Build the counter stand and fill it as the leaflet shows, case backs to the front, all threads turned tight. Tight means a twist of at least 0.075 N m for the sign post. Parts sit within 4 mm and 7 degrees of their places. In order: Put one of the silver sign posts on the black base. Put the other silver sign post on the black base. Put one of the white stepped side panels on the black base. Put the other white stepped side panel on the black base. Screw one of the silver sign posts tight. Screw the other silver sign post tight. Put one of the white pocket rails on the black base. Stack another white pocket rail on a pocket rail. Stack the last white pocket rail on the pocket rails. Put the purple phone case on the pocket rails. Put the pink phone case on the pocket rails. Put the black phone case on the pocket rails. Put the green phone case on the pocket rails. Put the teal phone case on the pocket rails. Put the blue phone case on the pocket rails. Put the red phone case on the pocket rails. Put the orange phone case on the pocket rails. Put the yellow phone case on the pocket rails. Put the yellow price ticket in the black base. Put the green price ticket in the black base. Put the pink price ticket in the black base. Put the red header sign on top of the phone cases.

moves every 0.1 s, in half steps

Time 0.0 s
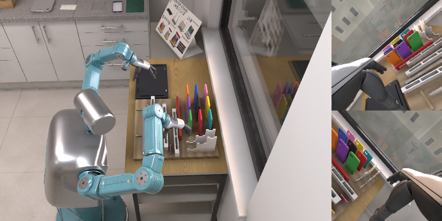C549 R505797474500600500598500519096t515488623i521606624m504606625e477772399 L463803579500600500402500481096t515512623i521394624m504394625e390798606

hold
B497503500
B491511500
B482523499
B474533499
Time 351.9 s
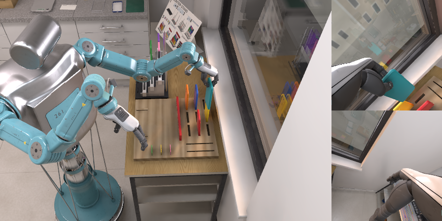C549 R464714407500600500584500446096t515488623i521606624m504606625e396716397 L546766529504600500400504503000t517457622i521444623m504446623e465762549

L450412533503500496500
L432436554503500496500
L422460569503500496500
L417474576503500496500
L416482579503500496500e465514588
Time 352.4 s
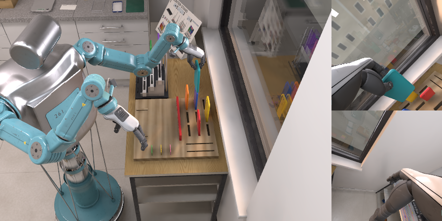C549 R464714407500600500584500446096t515488623i521606624m504606625e396716397 L528750542509600502400509503000t517457622i521444623m504446623e463763559

L416484579503500496500e453496625
L414484580503498498500e441484636
L413484578503498498500e434482619
L414482575503500496500e429484599
L416482574503500496500e424488586
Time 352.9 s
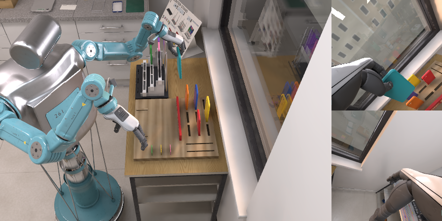C549 R464714407500600500584500446096t515488623i521606624m504606625e396716397 L506746562513599505401513502000t517457622i521444623m504446623e448761588

L417482576504500495500e421488576
L415482577504500495500e420494563
L415482577503500496500e419498552
L416482579503500496500e417498544
L416484579504500495500e416502535
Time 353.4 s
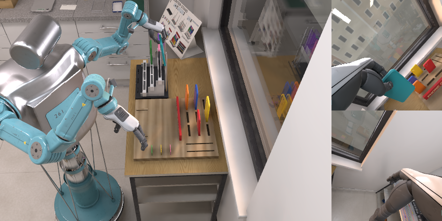C549 R464714407500600500584500446096t515488623i521606624m504606625e396716397 L484741582518598508402518503000t517457622i521444623m504446623e427761603

L417488581504498495500e418510525
L424506581503498496500e407522513
L434532583503500496500e384534501
L451560580504500495500e364542486
L469582572504498495500e361540472
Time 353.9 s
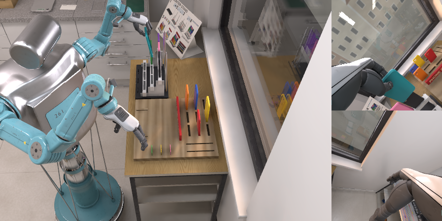C549 R464714407500600500584500446096t515488623i521606624m504606625e396716397 L466746602523597511403522504000t517457622i521444623m504446623e400768604

L482594563504498495500e384540459
L487598560504498495500e420548446
L489598559503498494500
L491598558503500494500
L490600556504500495500
